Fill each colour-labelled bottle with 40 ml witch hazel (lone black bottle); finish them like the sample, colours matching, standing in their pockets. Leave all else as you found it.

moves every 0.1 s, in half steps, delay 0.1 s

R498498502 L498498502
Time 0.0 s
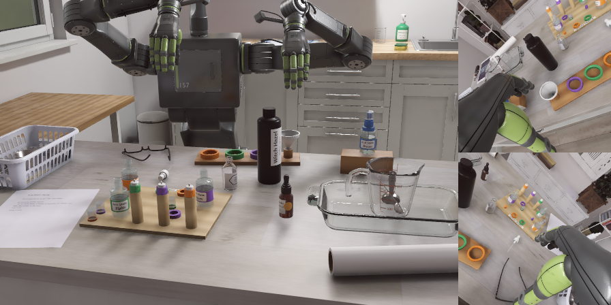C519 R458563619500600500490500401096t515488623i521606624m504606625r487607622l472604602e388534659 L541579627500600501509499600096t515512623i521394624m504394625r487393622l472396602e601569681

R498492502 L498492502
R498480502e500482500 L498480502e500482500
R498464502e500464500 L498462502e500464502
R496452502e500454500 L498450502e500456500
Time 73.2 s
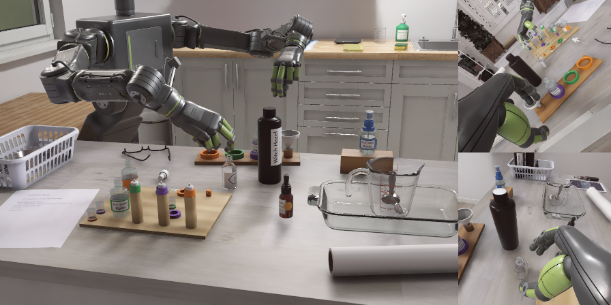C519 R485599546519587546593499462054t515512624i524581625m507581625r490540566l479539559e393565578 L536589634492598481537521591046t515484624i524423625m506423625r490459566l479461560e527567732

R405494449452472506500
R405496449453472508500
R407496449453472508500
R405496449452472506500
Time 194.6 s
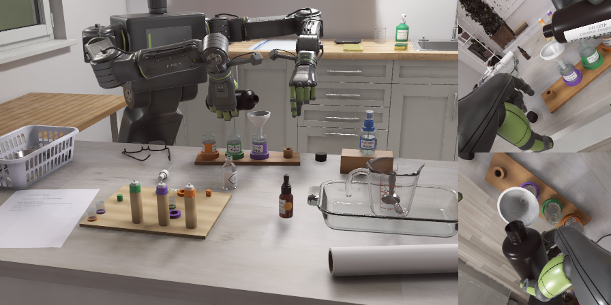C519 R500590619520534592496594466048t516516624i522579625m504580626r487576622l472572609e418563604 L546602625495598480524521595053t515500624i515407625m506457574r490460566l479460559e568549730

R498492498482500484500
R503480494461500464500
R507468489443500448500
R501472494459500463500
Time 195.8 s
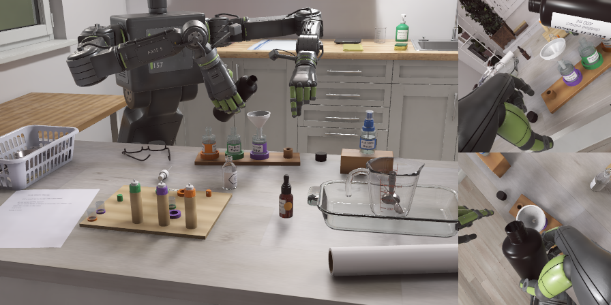C519 R502587617535557574524571434048t516516624i522579625m504580626r487576622l472572609e404561601 L546602625495598480524521595053t515500624i515407625m506457574r490460566l479460559e568549730

hold
hold
hold
hold
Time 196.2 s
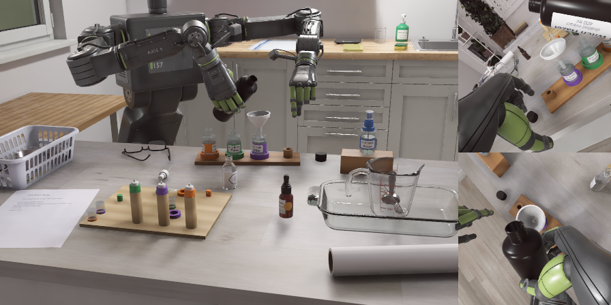C519 R502587616535557574524571434048t516516624i522579625m504580626r487576622l472572609e404561601 L546602625495598480524521595053t515500624i515407625m506457574r490460566l479460559e568549730

hold
hold
R486496498 L492488497502500498500
R469496494 L485476492503500494500
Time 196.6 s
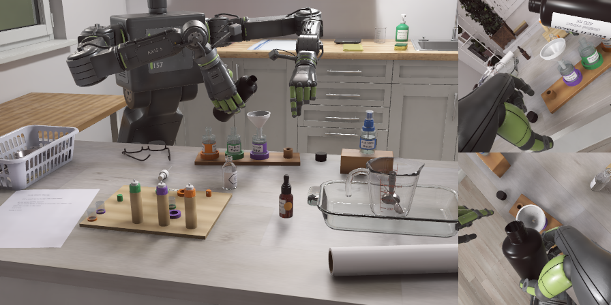C519 R502587617535557574524571434048t516516624i522579625m504580626r487576622l472572609e404561601 L546602625495598480524521595053t515500624i515407625m506457574r490460566l479460559e568549730

R444494487 L472460481505500489500e492462465
R423494483 L459448475506498485500e489454457
R413492480500500498500 L450444468508498483500e483452444
R411492481 L445452462508498483500
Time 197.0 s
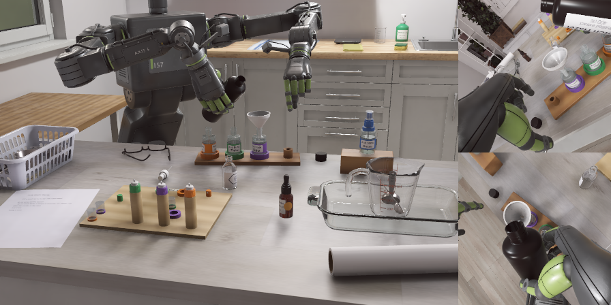C519 R494586615535557574524571434048t516516624i522579625m504580626r487576622l472572609e394561601 L542597622500598483525517595053t515500624i515407625m506457574r490460566l479460559e566542724

R413494482498498500500 L434466452508498481500
R413492482498498500500 L423484443508498481500
R415492482 L425498445508498481500e448466404
R421492483 L436506455506500483500e450474419
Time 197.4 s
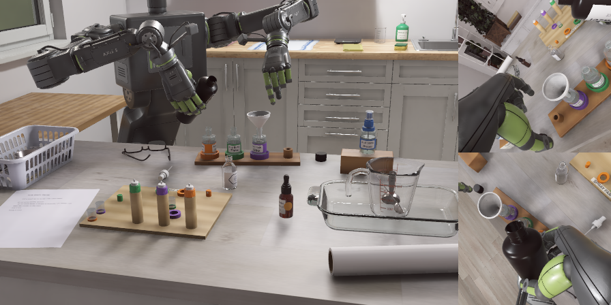C519 R475585611535558574525570433048t516516624i522579625m504580626r487576622l472572609e376562603 L530588612514598489525507597053t515500624i515407625m506457574r490460566l479460559e559533706

R442494489500500500500 L454508469505500489500
R465494496 L472506483501498494500
R486496500 L489502495
hold
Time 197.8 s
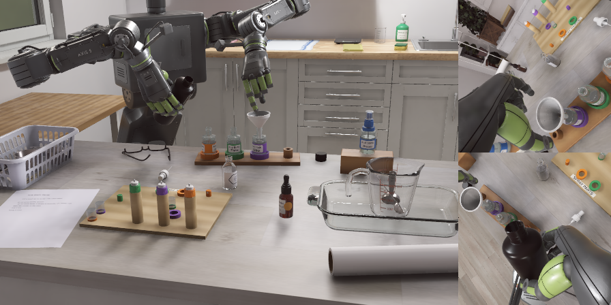C519 R459585607536558573526569433048t516516624i522579625m504580626r487576622l472572609e364562606 L517590603525597494524500597053t515500624i515407625m506457574r490460566l479460559e551529693

L502498504500500500500
hold
hold
hold
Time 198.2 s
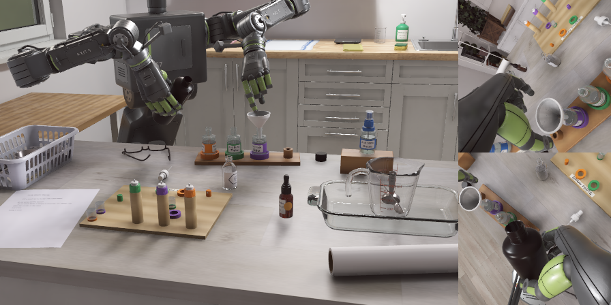C519 R459584607536558573526570433048t516516624i522579625m504580626r487576622l472572609e364562607 L517590602525597494524500597053t515500624i515407625m506457574r490460566l479460559e550529693

L502498504
R502498504 L505498505
hold
hold
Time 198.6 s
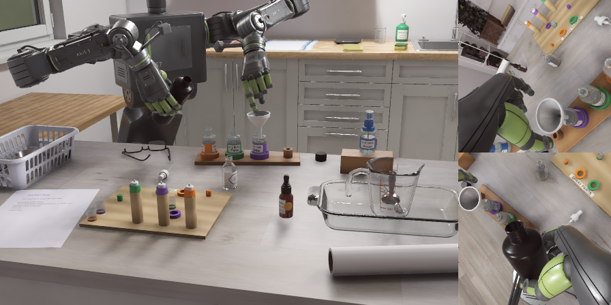C519 R459585607536558573526570433048t516516624i522579625m504580626r487576622l472572609e364562607 L518590603525597494524500597053t515500624i515407625m506457574r490460566l479460559e550529693

R500496504
hold
L498504502
L498516502
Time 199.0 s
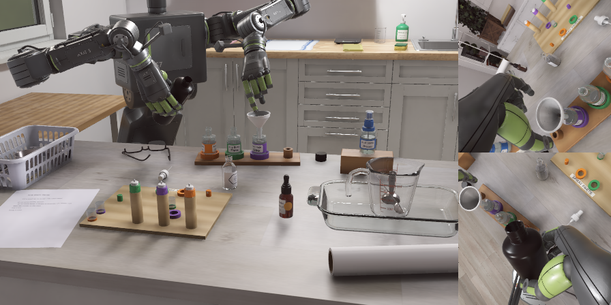C519 R459585607536558573526570433048t516516624i522579625m504580626r487576622l472572609e364562607 L518590603525597494524500597053t515500624i515407625m506457574r490460566l479460559e551529693

L499528504
L499530504
L500522504
hold
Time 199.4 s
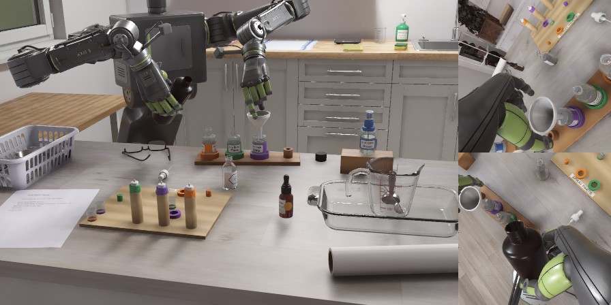C519 R459585607536558573526570433048t516516624i522579625m504580626r487576622l472572609e364562607 L517594603525597494524500597053t515500624i515407625m506457574r490460566l479460559e551532692

hold
hold
L500498502t500495500i500505500
L500498502
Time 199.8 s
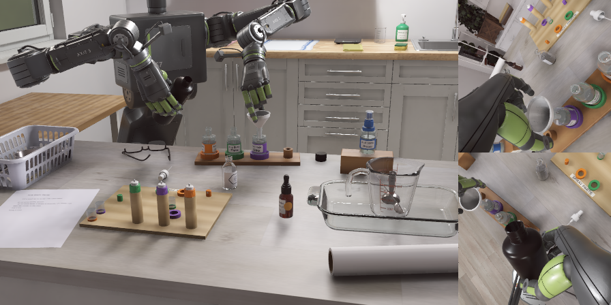C519 R459585607536558573526570433048t516516624i522579625m504580626r487576622l472572609e364562607 L517597603525597494524500597053t515500624i515407625m506457574r490460566l479460559e551533692

Li500505500
Lt500496500i500505500
L500498504500498500500t500496500i500505500
Lt500496500i500505500
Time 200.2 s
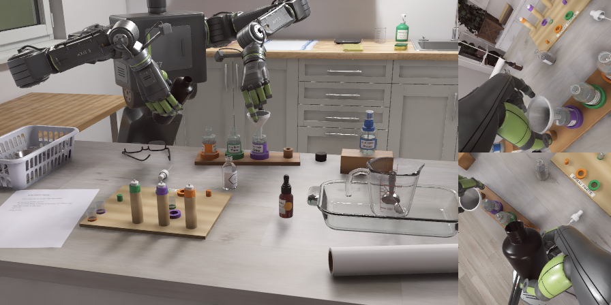C519 R459585607536558573526570433048t516516624i522579625m504580626r487576622l472572609e364562607 L517597603525597494524500597045t515495624i515413625m506457574r490460566l479460559e551533692

Lt500496500i500505500
L500496502498498500500t500496500i500505500
L500486502t500501500i500501500
L500476504500500500500t500495500i500505500
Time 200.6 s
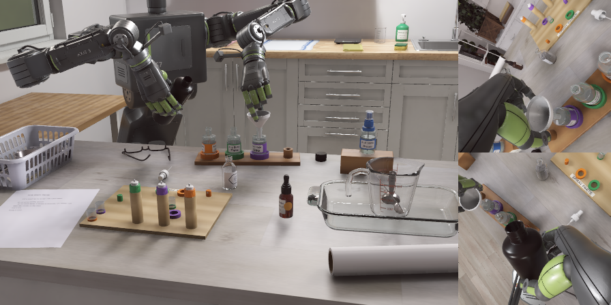C519 R459585607536558573526570433048t516516624i522579625m504580626r487576622l472572609e364562607 L517597603525597494523500597039t515491624i515418625m506457574r490460566l479460559e551533692

L500458504t501489499i501511499m500500497r500500497l500500498e492478503
L496448502t501485499i501514499e490472503
L476454503m500500497r500500497l501500497
L456470503500502500500t501485499i501516498m500500497r500500497
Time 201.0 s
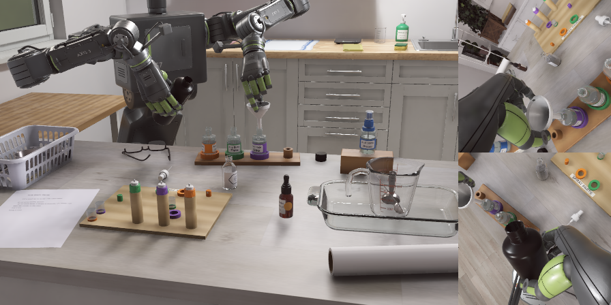C519 R459585607536558573526570433048t516516624i522579625m504580626r487576622l472572609e364562607 L517589603525597494523500597037t515490624i515419625m506457572r490460564l479460558e550528693

L440490501m500500497r500500497l501499498
L436500502500502500500m500500497r500500497l500500498
L450504502500504500500m500500497r500500497l500500498
L468504504
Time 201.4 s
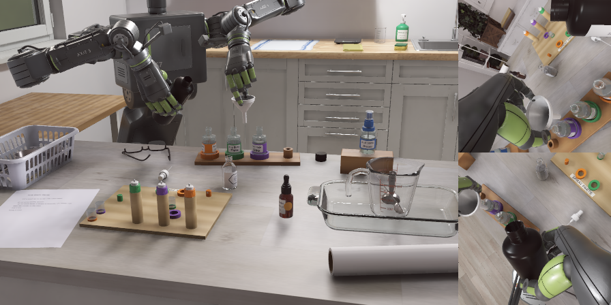C519 R459585607536558573526570433048t516516624i522579625m504580626r487576622l472572609e364562607 L505586602525597494524500597037t515490624i515420625m506456568r490460561l479460555e545526688

Lm500500497r500499497l500499498
hold
L500498504
Lt500484499m500499498r499499499l500499498
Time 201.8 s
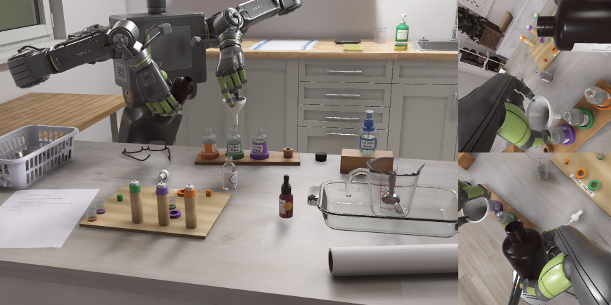C519 R459585607536558573526570433048t516516624i522579625m504580626r487576622l472572609e364562607 L501586603525597494525500597037t515490624i515420625m506456565r491459557l479459553e544526687

hold
L502498502500500504500
L504498501499500506500r500498499
L504498503499500506500
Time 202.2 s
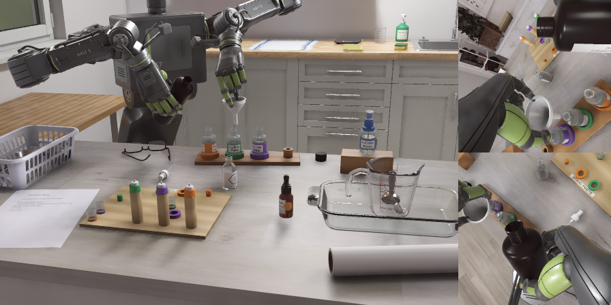C519 R459585607536558573526570433048t516516624i522579625m504580626r487576622l472572609e364562607 L501586602524597494525500597037t515490624i515420625m506455563r490458557l478458551e544526687

L502498504499500506500
hold
hold
hold
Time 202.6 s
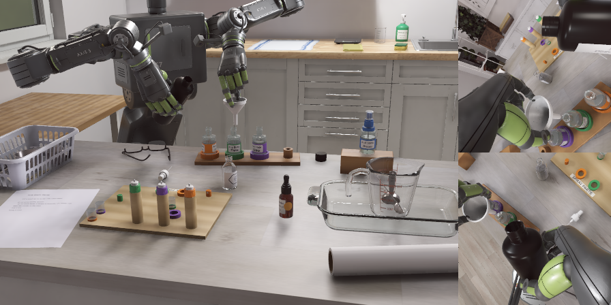C519 R459585607536558573526570433048t516516624i522579625m504580626r487576622l472572609e364562607 L502587602520598493525501597037t515490625i515420625m506455563r490457556l478458551e545527688

L499498506
L497500508e496494500
L495502511
L493504511
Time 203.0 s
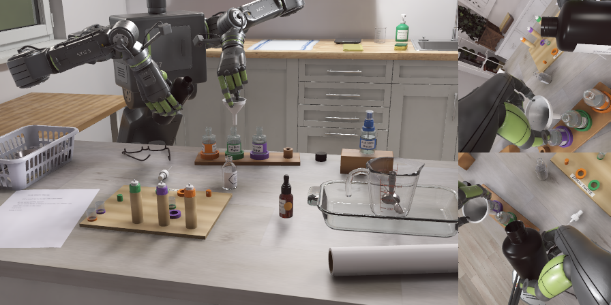C519 R459585607536558573526570433048t516516624i522579625m504580626r487576622l472572609e364562607 L501587603520598493525501597037t515490625i515420625m506455563r490457556l478458551e545526688

L495504509
hold
L500502504
L500502504
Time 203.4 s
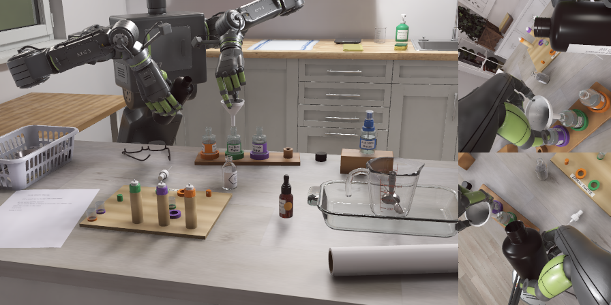C519 R459584607536558573526570433048t516516624i522579625m504580626r487576622l472572609e364562606 L500588604520598493525501597037t515490625i515420625m506455563r490457556l478458551e545526688

L500506504
L500508504
L500508504
L500508502
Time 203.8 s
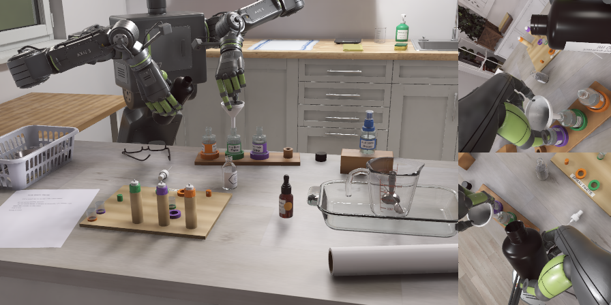C519 R459585607536558573526570433048t516516624i522579625m504580626r487576622l472572609e364562606 L500589604520598493525501597037t515490625i515420625m506455563r490457556l478458551e545527688

L500510502
L500510502
L500508504
L500508504
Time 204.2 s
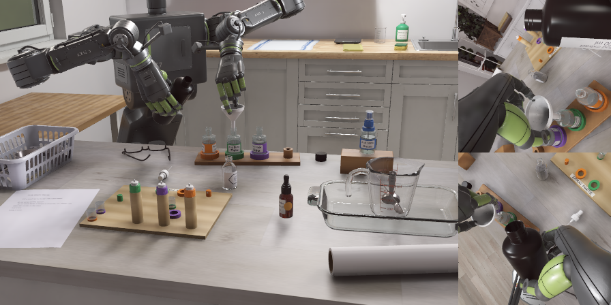C519 R459585607536558573526570433048t516516624i522579625m504580626r487576622l472572609e364562606 L500592604520598493525501597037t515490625i515420625m506455563r490457556l478458551e545529687

L502510504
L500510504
L500508504
L500508502
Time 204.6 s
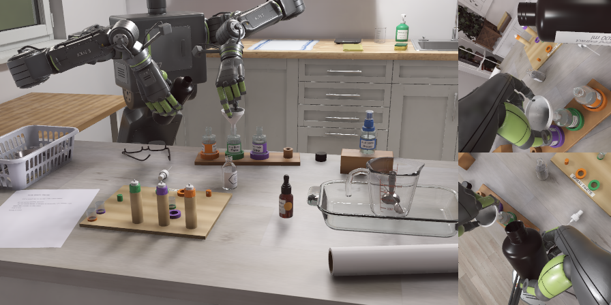C519 R459585607536558573526570433048t516516624i522579625m504580626r487576622l472572609e364562606 L500594604520598493525501597037t515490625i515420625m506455563r490457556l478458551e546530687

L500508502
L500504504
hold
hold
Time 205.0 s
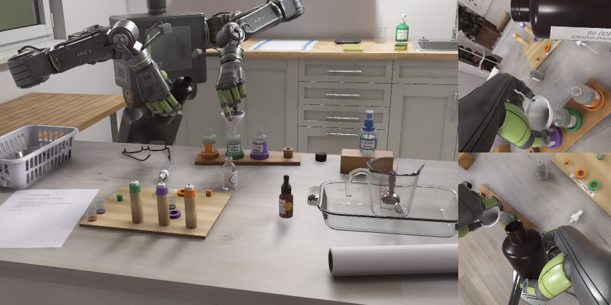C519 R459585607536558573526570433048t516516624i522579625m504580626r487576622l472572609e364562606 L500596604520598493525501597037t515490625i515420625m506455563r490457556l478458551e546531686

Lt500485498i502515498
Lt500493500i501507500
L500498502500498500500t500501500i500499500
Lt500502500i499498500
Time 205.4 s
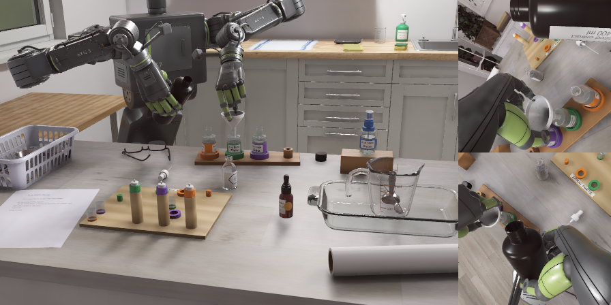C519 R459585607536558573526570433048t516516624i522579625m504580626r487576622l472572609e364562606 L500596604520598493525501597037t514490624i515420625m506455563r490457556l478458551e546531686

L500496502t500504500i499496500
L500486504t501511500i500488500m500501503r500502502l500501502
L503474506m500501507r500501504l500501503
R507498505502500502500 L512466513498500502500t501505500m500502507r500502507l501502506e506482517
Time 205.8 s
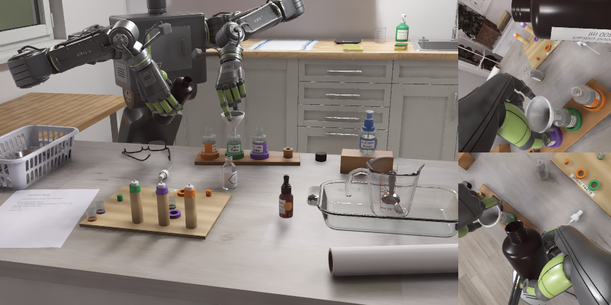C519 R459585607536558573526570433048t516516624i522579625m504580626r487576622l472572609e364562606 L500595604520598494524501597045t514495625i514414626m506456563r490457556l478459551e545530686

R513500508505500505500e519494492 L525462521497500504500i500498500m500500506l500500504
R522502515509500509500e531494488 L547468539495500509500m500500505r500500504l500500502
R530502518514500514500 L569480554494502515500r500500502l500500502
R541504523518500518500 L580496561492502517500r500500502
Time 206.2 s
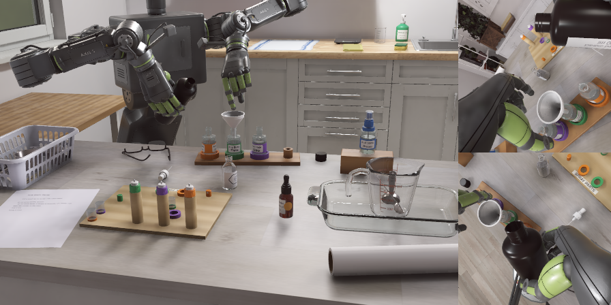C519 R461585608534557575524572435048t516516624i522579625m504580626r487576622l472572609e368561605 L503589607518598492524504597054t515501625i515406626m506457571r490459563l478460556e550528694

R545508525520500518500 L578514559492502515500
R543508525522500517500 L563528551494502515500r500500502l500500502
R539508525523500519500 L547540539494502515500r500501501e528538563
R539508523521500520500 L538546532494502513500
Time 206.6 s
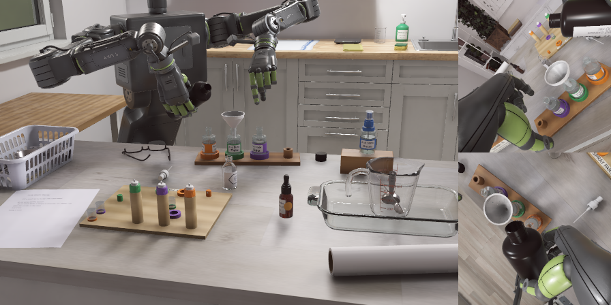C519 R471587613527548584513584448048t516516624i522579625m504580626r487576622l472572609e381562602 L521591620505599485525513596054t515500625i515406626m506457574r490459565l478460558e563536715

R539508523520500518500 L534546528493502511500l501501501
R537506522520500516500 L525536521495500509500
R533506520516500516500 L514524514497500506500
R522504515511500511500
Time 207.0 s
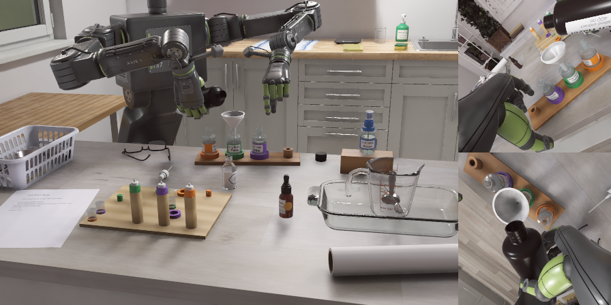C519 R480589618521537590501592462048t516516624i522579625m504580626r487576622l472572609e395563601 L528601626496598480524520595054t515500625i515406626m506457574r490460566l479461560e567544725

R511500509507500505500 L498502502
R502500504
R498498502502500500500
hold
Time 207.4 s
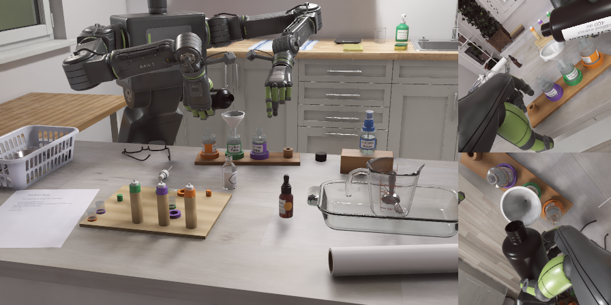C519 R483589620519533593496594467048t516516624i522579625m504580626r487576622l472572609e401563601 L529602626495598480524521595054t515500625i515406626m506457574r490460566l479461560e567545726

hold
hold
hold
R496496500
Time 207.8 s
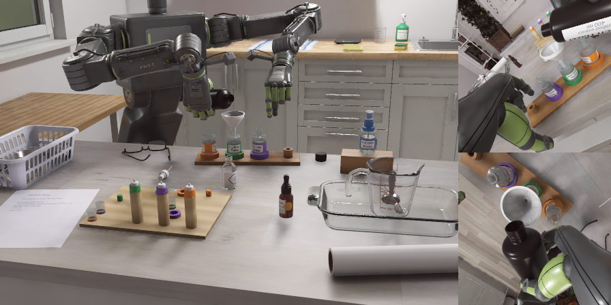C519 R483589620519532593496595468048t516516624i522579625m504580626r487576622l472572609e401564601 L529602626495598480524521595054t515500625i515406626m506457574r490460566l479461560e567545726

R496496499 L496498499
hold
hold
hold
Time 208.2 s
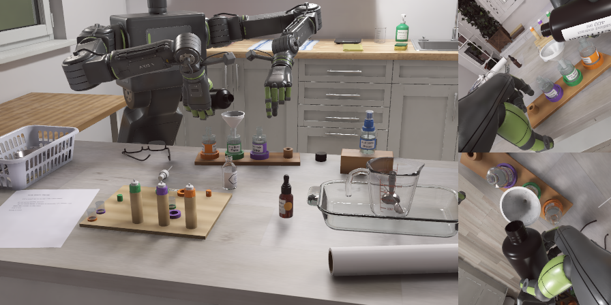C519 R483589620519532593496595468048t516516624i522579625m504580626r487576622l472572609e401564601 L528602626495598480524521595054t515500625i515406626m506457574r490460566l479461560e567545726

hold
hold
hold
hold
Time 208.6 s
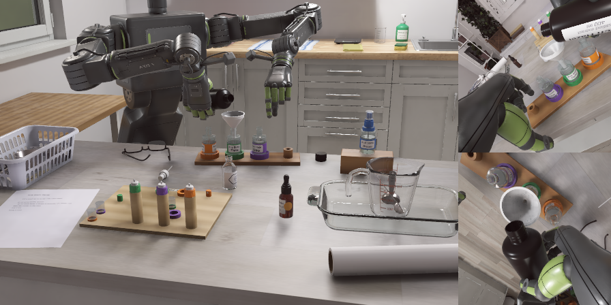C519 R483589620519532593496595468048t516516624i522579625m504580626r487576622l472572609e401564601 L528602626495598480524521595054t515500625i515406626m506457574r490460566l479461560e567545726

hold
hold
R498498502505500505500
R498498502509500511500
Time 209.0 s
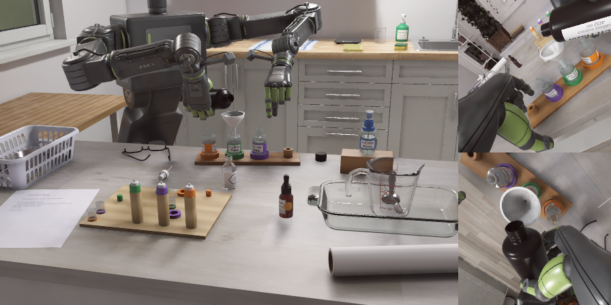C519 R483589620519532593496595468048t516516624i522579625m504580626r487576622l472572609e401564601 L528602626495598480524521595054t515500625i515406626m506457574r490460566l479461560e567545726

R498496502509500509500
R498496500507500505500
R496496500505500505500
R498496502504500503500
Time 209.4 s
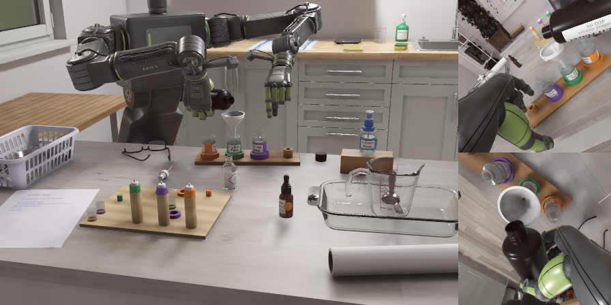C519 R483589620517528595490596474048t516516624i522579625m504580626r487576622l472572609e404564601 L529603626495598480524521595054t515500625i515406626m506457574r490460566l479461560e567545726

R498494502502500502500
R498494502502500502500
R498494500502500504500
R498496500502500504500
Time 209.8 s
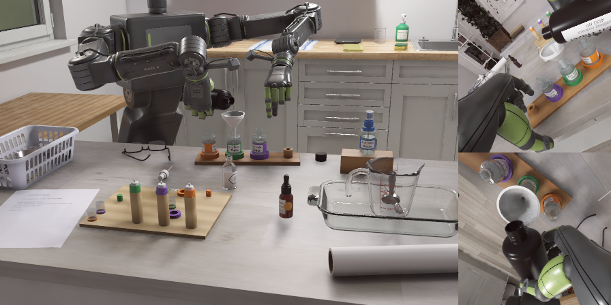C519 R483589620517526595488596476048t516516624i522579625m504580626r487576622l472572609e405564601 L528602626495598480524521595054t515500625i515406626m506457574r490460566l479461560e567545726

R496496500502500502500
R496496500502500502500
hold
R498496502502500500500
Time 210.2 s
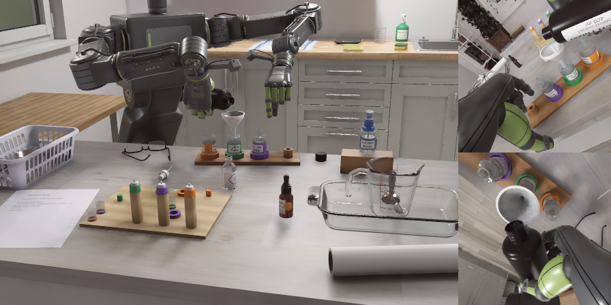C519 R483588620516524596486597478048t516516624i522579626m504580626r487576622l472572609e406563601 L528602626495598480524521595054t515500625i515406626m506457574r490460566l479461560e567545726

hold
hold
hold
R498496502500500502500
